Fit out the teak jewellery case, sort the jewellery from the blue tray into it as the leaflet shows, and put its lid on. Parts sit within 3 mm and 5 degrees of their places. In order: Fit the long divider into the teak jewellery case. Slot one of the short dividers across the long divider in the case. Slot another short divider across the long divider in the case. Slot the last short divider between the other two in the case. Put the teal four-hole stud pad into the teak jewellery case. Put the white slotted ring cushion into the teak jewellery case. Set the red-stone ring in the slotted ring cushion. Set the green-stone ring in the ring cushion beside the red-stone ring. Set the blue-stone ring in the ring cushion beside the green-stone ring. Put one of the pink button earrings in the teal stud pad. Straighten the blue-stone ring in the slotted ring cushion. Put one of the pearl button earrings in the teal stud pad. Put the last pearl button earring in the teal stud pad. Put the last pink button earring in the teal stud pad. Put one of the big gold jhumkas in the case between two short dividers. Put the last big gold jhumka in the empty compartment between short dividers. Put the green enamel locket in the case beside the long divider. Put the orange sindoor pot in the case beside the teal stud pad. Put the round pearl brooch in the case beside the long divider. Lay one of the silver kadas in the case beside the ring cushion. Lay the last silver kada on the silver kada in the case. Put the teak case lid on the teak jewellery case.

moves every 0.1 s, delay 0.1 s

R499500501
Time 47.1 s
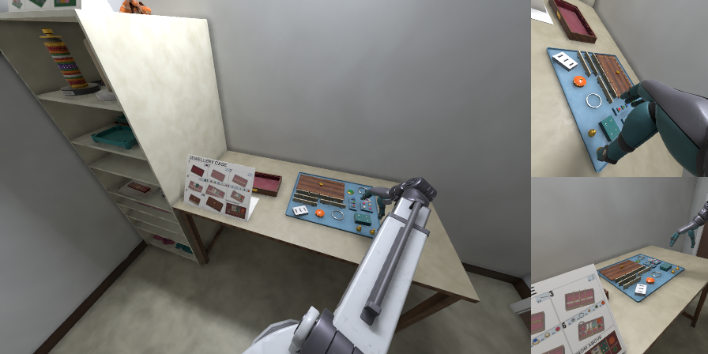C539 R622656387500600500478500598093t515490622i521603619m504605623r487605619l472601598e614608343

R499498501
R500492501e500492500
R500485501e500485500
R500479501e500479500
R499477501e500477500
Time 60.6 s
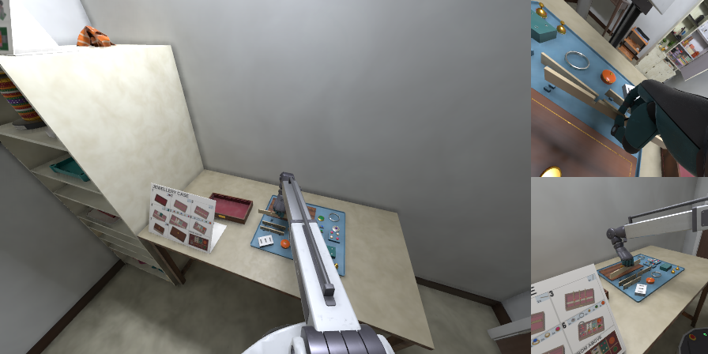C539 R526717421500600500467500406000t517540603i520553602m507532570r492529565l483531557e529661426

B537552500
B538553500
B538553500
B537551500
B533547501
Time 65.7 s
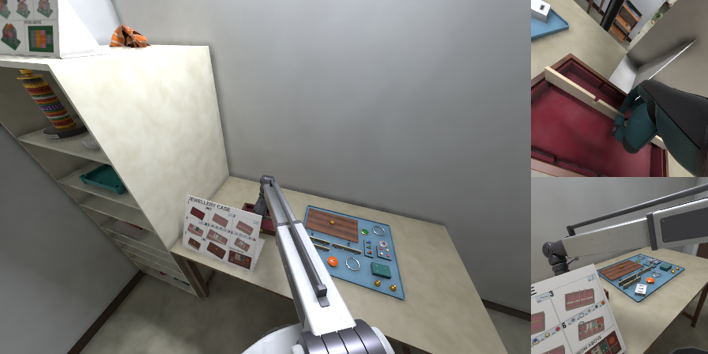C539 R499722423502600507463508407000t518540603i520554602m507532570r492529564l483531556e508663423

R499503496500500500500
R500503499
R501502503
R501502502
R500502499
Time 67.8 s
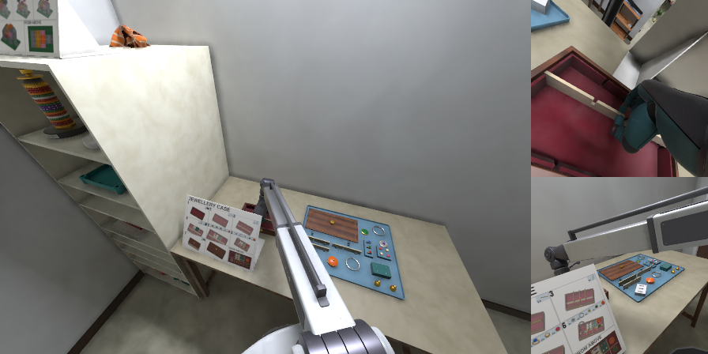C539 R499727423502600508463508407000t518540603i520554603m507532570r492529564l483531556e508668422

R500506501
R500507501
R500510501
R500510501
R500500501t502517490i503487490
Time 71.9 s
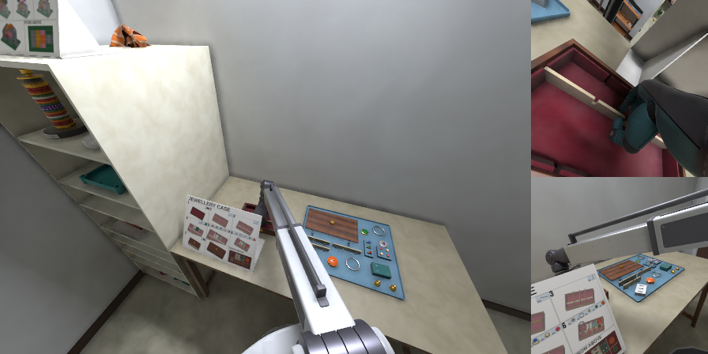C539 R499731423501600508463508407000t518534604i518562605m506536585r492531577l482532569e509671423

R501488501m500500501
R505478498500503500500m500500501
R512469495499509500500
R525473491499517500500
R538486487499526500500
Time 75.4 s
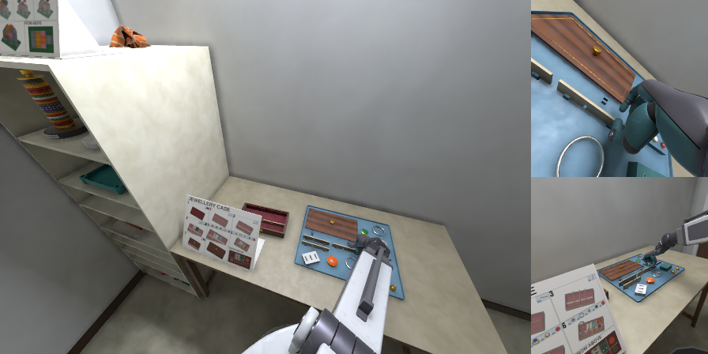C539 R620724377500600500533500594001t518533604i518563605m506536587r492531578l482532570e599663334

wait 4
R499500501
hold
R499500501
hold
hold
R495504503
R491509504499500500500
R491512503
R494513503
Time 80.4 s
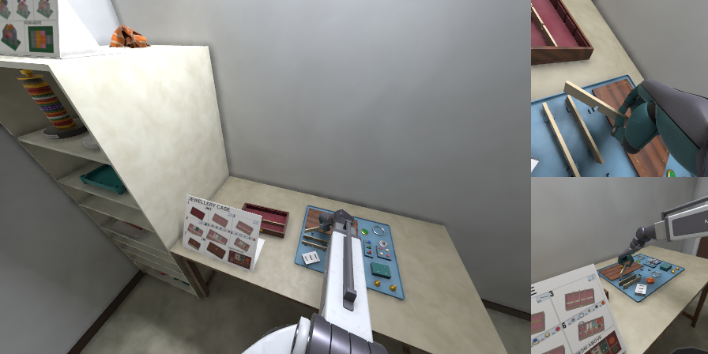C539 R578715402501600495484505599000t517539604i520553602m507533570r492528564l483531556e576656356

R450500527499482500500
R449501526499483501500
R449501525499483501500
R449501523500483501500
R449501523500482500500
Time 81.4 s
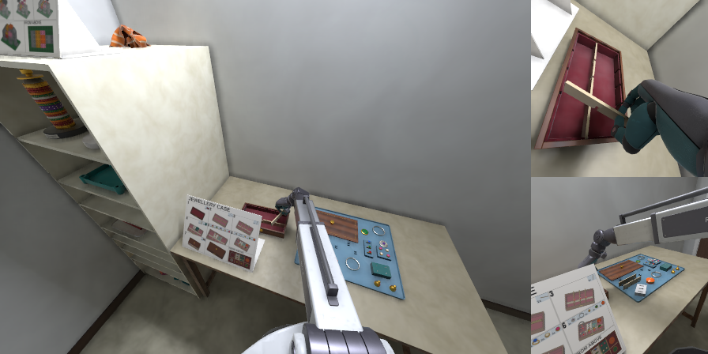C539 R523715427506600494428508568000t517539604i520553602m507533570r492528564l483531556e542656389

R447500518499483500500
R447501517500483500500
R448502515500483500500
R457505513500486500500t503518487i503487490r499501499
R468508510500490500500
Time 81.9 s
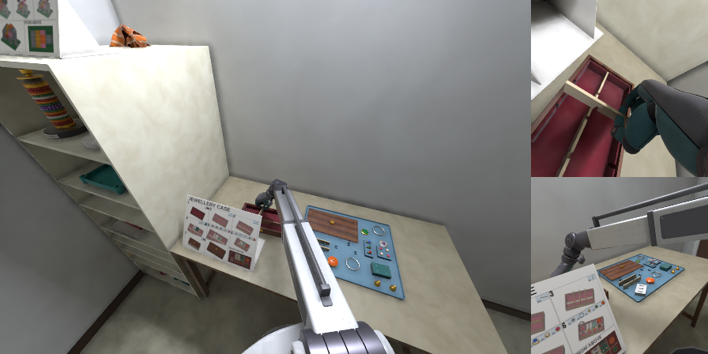C539 R495716435510599496410511542000t517539604i520553602m507533570r492528564l483531556e519656405

R481509506500494501500
R490507503500497501500
R497504502
hold
hold
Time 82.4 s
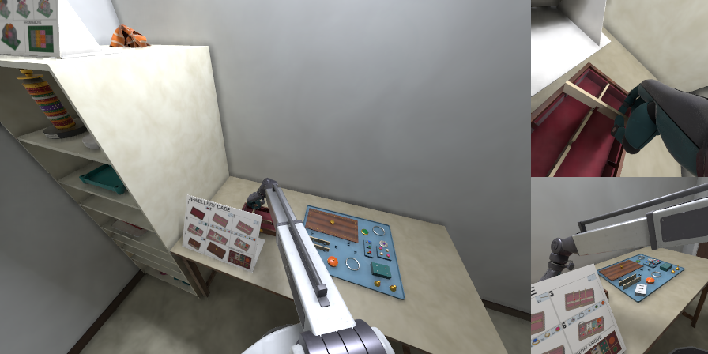C539 R485719438510599497406511532000t517539604i520553603m507533570r492529564l483531556e511660411

hold
hold
R500500500
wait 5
R502500500
hold
hold
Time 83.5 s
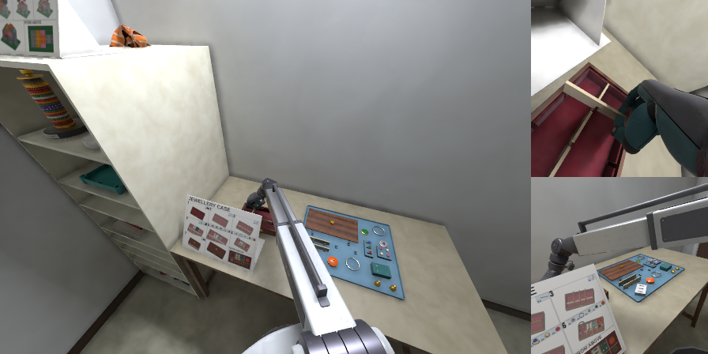C539 R485719438510599497406510533000t517539604i520553603m507533570r492529564l483531556e511660411

hold
R502500500501503502500
R503501500503505503500
R503503500503504503500
R502504500
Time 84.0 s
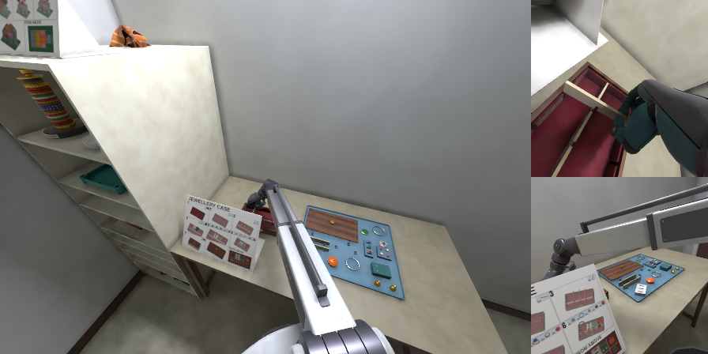C539 R486720438508600499407508536000t517539604i520553603m507533570r492529564l483531556e513661409

R500503499
hold
R500502499498500500500
R501503500497500501500t504518486i503488491
R501503501
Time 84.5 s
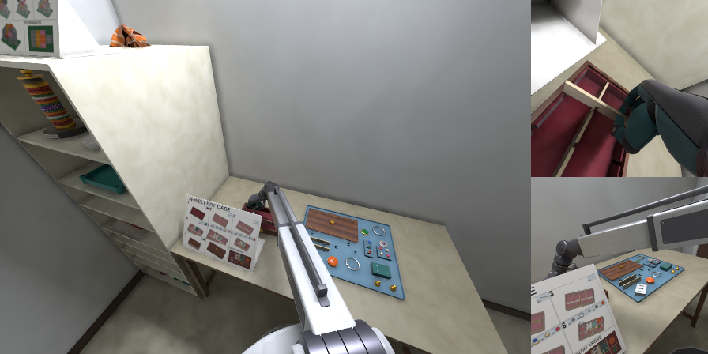C539 R486721438506600499408506538000t517539604i520553603m507533570r492529564l483531556e513662408

R500502501499500500500
R500501501
hold
hold
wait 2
R499502501
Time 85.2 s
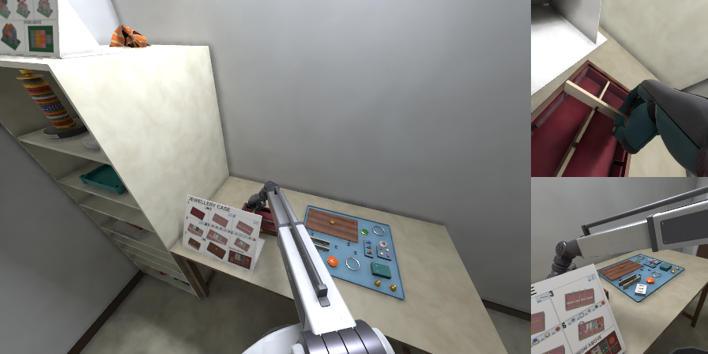C539 R486722438506600497408507537000t518540603i520553603m507533570r492529564l483531556e514663409

R498503501499499500500
R501504500
R504503500
R501503500
R498503501
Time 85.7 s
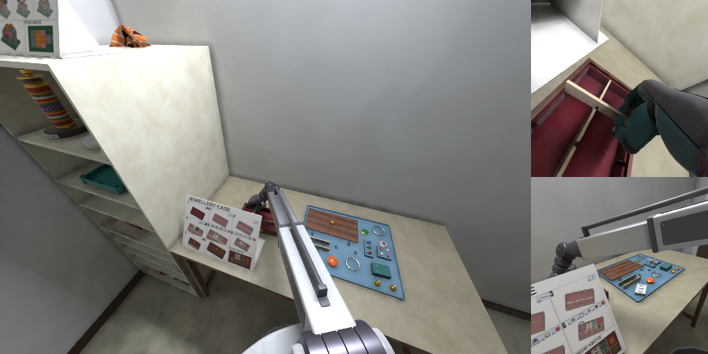C539 R486723438506600496407507537000t518540603i520553603m507533570r492529564l483531556e514664410

R499503501
R502502500
hold
R501501500
hold
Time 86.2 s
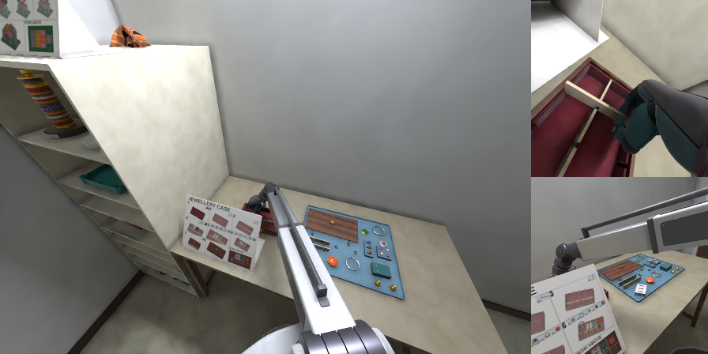C539 R486725438506600496407507537000t518540603i520553603m507533570r492529564l483531556e514665410

hold
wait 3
R500500501
hold
R499502500
R500504500
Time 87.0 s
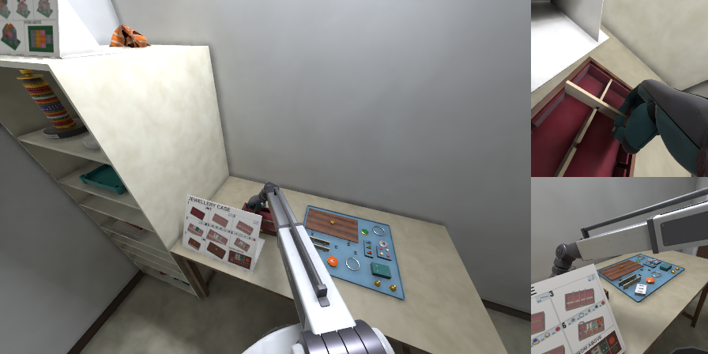C539 R486725438506600496407507537000t518540603i520553603m507533570r492529564l483531556e513665410

R500505501
R500506501
R500506500
R501506500
R501506500
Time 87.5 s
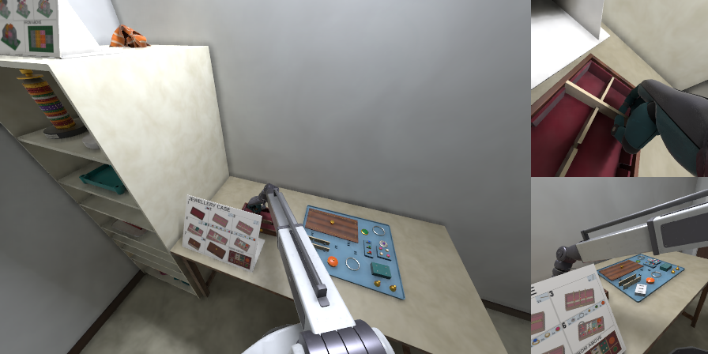C539 R485727438506600496407507537000t518540603i520553603m507533570r492529564l483531556e513668410

R500506500
R500505500
R500505500
R500504500
R500502500
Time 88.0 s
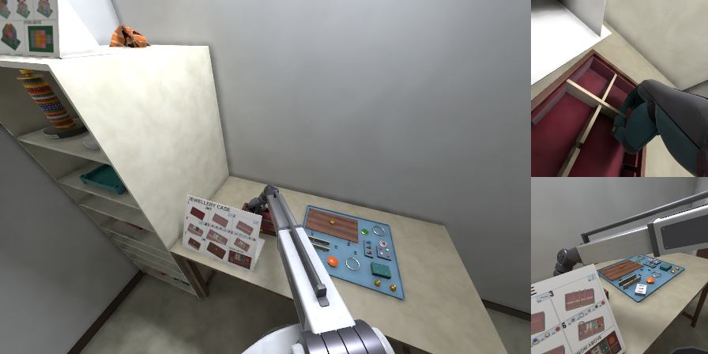C539 R485731438506600496407507537000t518540603i520553603m507533570r492529564l483531556e513670410

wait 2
Rt502512492i502491494r500500499
Rt500503498i500498499r500500499
Rt500499500i500501500r499500500
Rr499500500
Rt501499500i500501500r500501500
Rr500500499
Rt500496500i499503501r500500499
Rt500493501i499507501m500501507r500500503l500499504
Rt500493502i499507502m500501506l500500508
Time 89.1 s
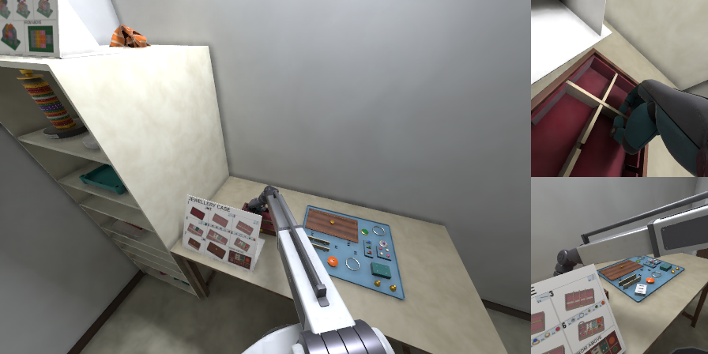C539 R485731438506600496407507537000t518537604i519556603m507533570r492529564l483531556e513671410

Rt500498500i500504501m500502511r500502509l500500506
Rt500502499i500501500m500502506l500502509
Rm500503505r499501506
Rm500501503r499500504
Rm499501503r500501503
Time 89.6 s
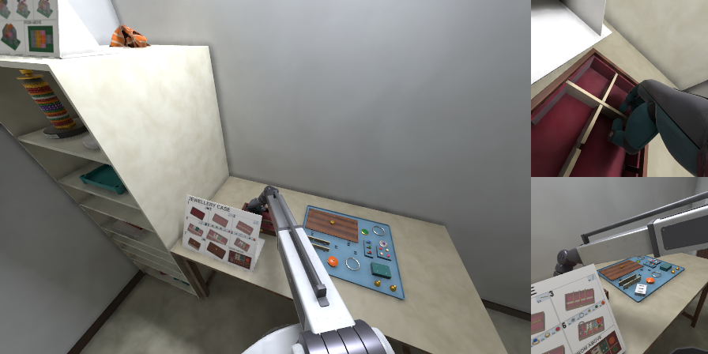C539 R485731438506600496407507537001t518533604i519562605m507535580r492530573l482531565e513671410

Rr500501502l500501502
R501498501t500499500m500501503l500501502
R501490501l500501502
R503481500500501500500
R508472497500503500500m500500502
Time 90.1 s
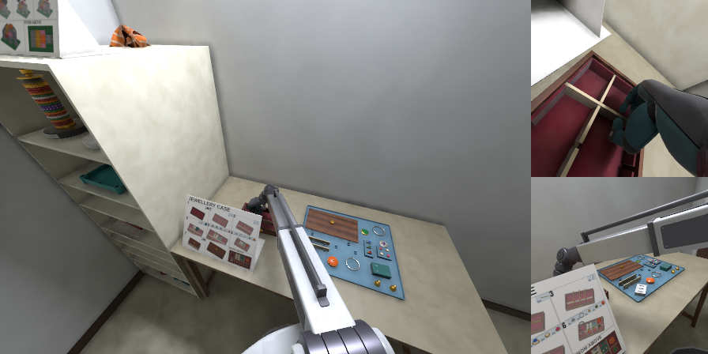C539 R486728438506600496407507537001t518533604i519562604m507536585r491531578l482532569e513669410

R517470494500505500500l500500501
R533480489500510500500
R546492485500514500500
R551498484500516501500
R551500484501517501500
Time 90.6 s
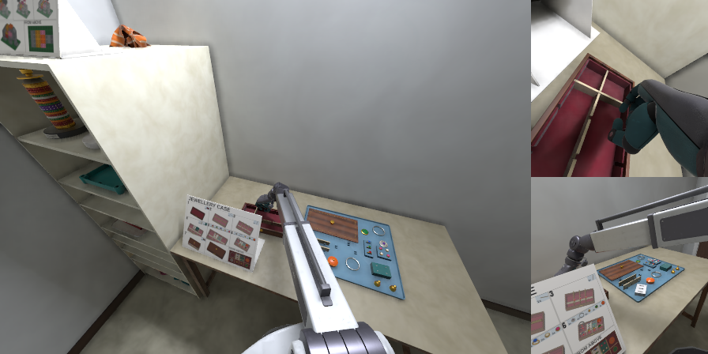C539 R499718433505600496413507550001t518533604i519562604m507536587r491532578l482532570e524659401

R552501484500517500500
R552501484500516500500
R551501484500516500500
R551501484501516499500
R551500484501516499500
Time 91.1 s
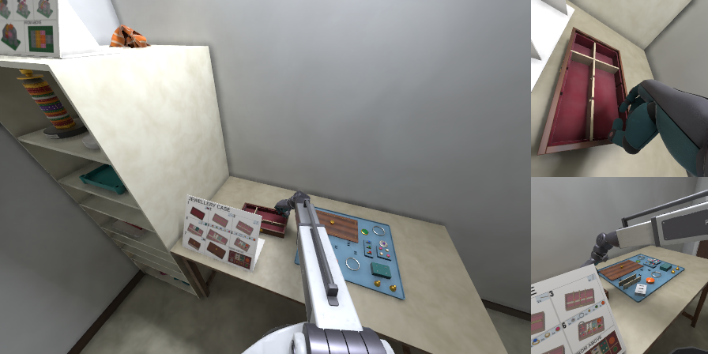C539 R529718424502600496435504576001t518533604i519562604m507536587r491532578l482532570e545659385

R551500484500516500500
R551501484500517500500
R551501484500517499500
R551500484500516499500
R551500484501516499500
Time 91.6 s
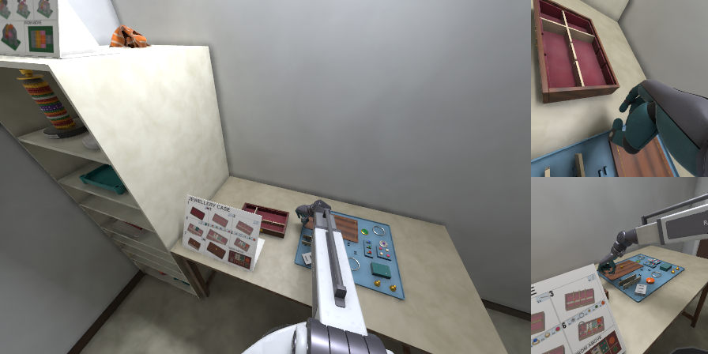C539 R556718415500600496461503592001t518533604i519562604m507536587r491532578l482532570e562659371

R551501485501516499500
R551501485500516499500
R551501484500516499500
R550500484500517499500
R551500484500517499500
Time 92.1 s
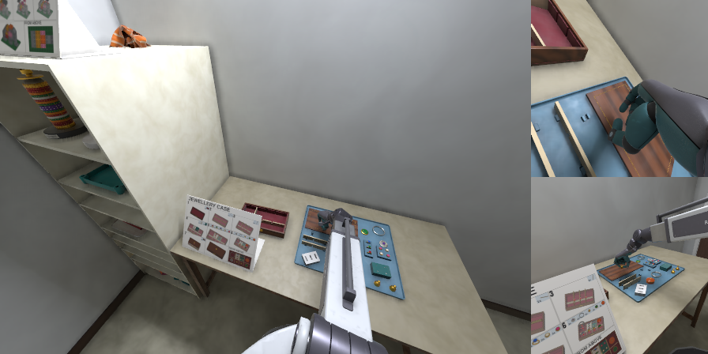C539 R583718406499600498490502600001t518533604i519562604m507536587r491532578l482532570e579659359

R551501485500516499500
R550501485501516499500
R549501485501516499500
R547502486500515498500
R541504488499513498500
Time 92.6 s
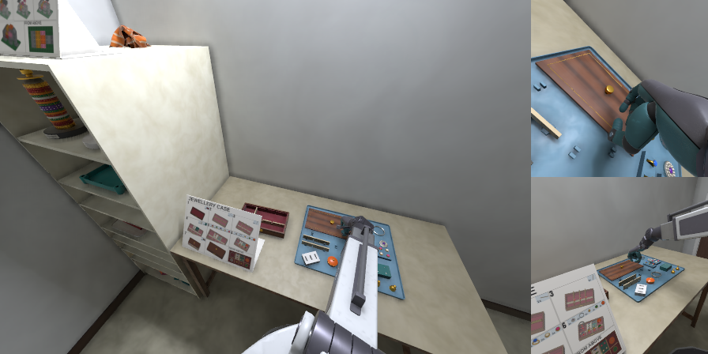C539 R610717399499600500521500598001t518533604i519562604m507536587r491532578l482532570e593658352

R529508491500510499500
R519510495500507499500
hold
R502502501
hold
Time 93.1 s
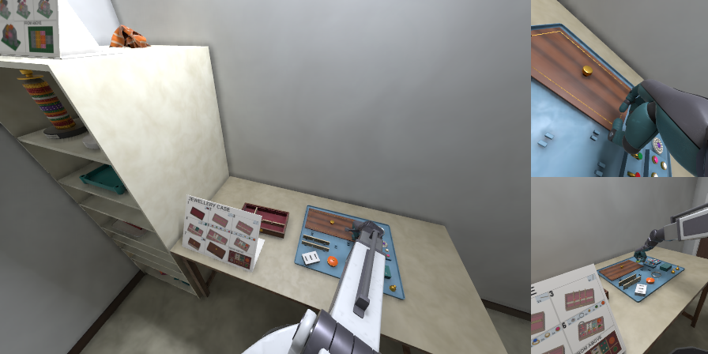C539 R621720395500600500533500594001t518533604i519562604m507536587r491532578l482532570e601661350

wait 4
R499500501
hold
hold
hold
B499505500
B498515500
B497528500
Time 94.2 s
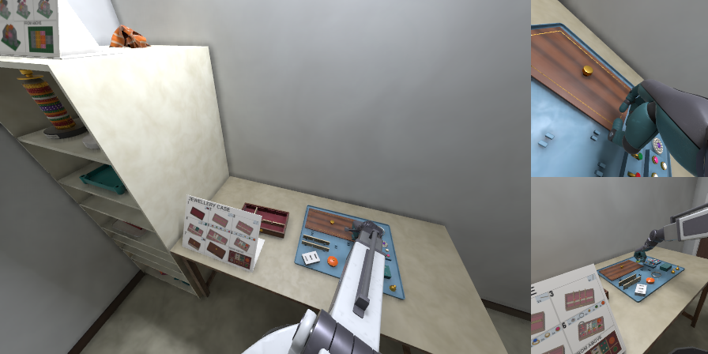C539 R621720395500600500533500594001t518533604i519562604m507536587r491532578l482532570e600661349

B496540500
B495549500
R499500501 B494554500
B494555500
B494552500
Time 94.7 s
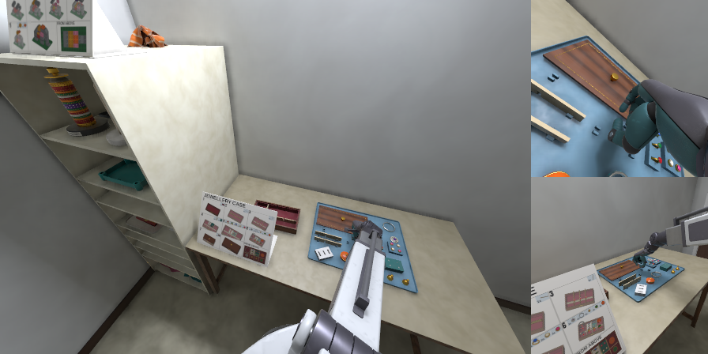C539 R617720391500600500534500594001t518533604i519562604m507536587r491532578l482532570e596661346

B495546500
B496535500
B497523500
hold
hold
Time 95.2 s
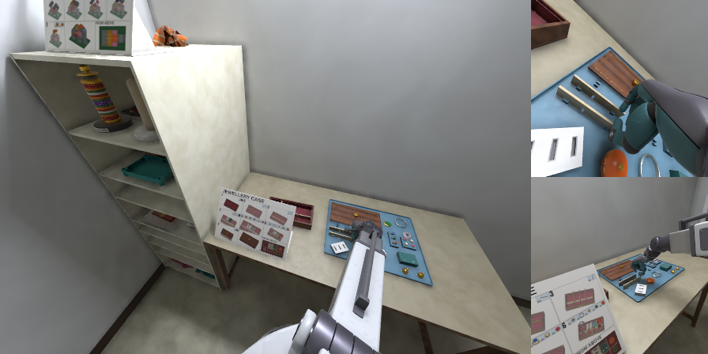C538 R617720397501600500533500594001t518533604i519562604m507536587r491532578l482532570e598661352

hold
hold
R499500500
R500505501
R501510502
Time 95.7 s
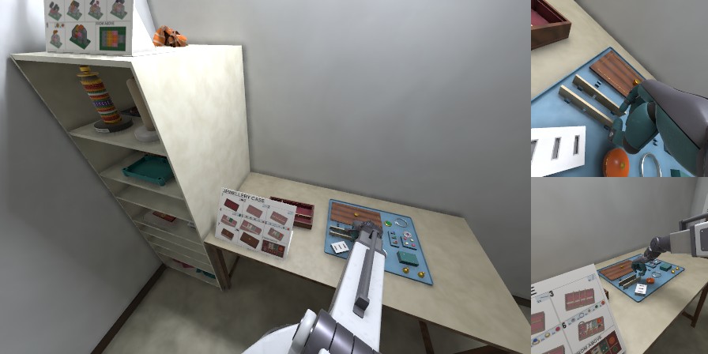C539 R618718393500600500533500594001t518533604i519562604m507536587r491532578l482532570e598659347

R501510501
R500507501
hold
hold
hold
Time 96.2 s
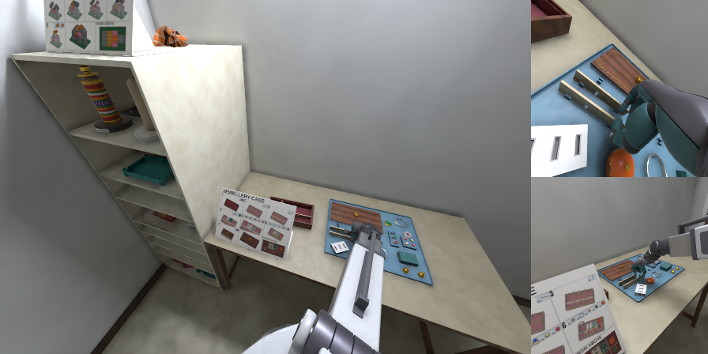C539 R618722393500600500533500594001t518533604i519562604m507536587r491532578l482532570e598662348

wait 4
R496504502
R492509504
R492513504
R494514503499500501500
R497512502
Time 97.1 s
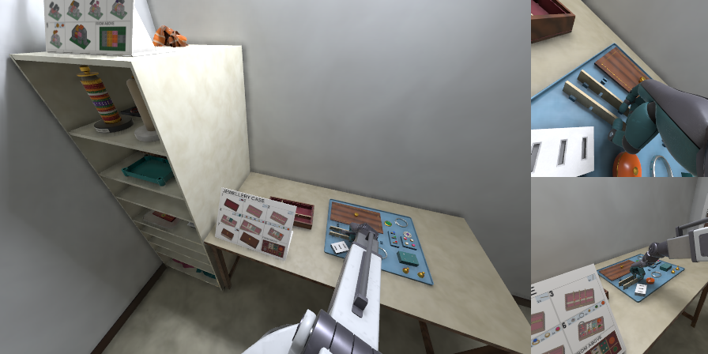C539 R616725394500600500533500594001t518533604i519562604m507536587r491532578l482532570e596665349

R499507501
R500504500
hold
hold
hold
